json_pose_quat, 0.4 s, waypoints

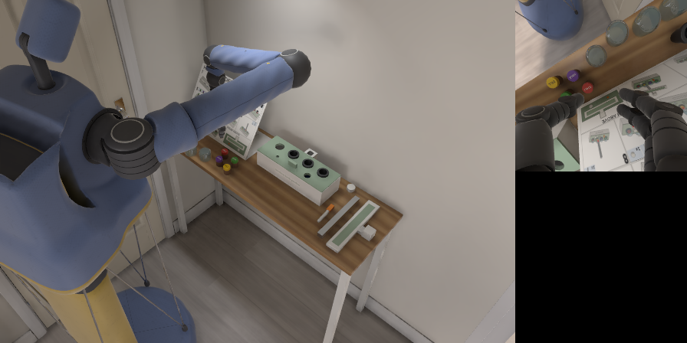R 722 -78 151, 0 0 -100, 75 66 0, 58, tips 0 -41 176, 15 40 178, -15 39 178. Base. Camera -536 -935 1441, 61 32 -72, 47 -88 0
{"arm": {"position": [0.722, -0.078, 0.151], "rotation": [0.002, -0.410, -0.912, 0.000], "gripper": 0.058, "thumb": [0.000, -0.041, 0.176], "index": [0.015, 0.040, 0.178], "middle": [-0.015, 0.039, 0.178]}, "base": [0.000, 0.000, 0.000]}

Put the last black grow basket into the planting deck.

{"arm": {"position": [0.742, 0.070, 0.123], "rotation": [0.000, -0.449, -0.893, -0.004]}}
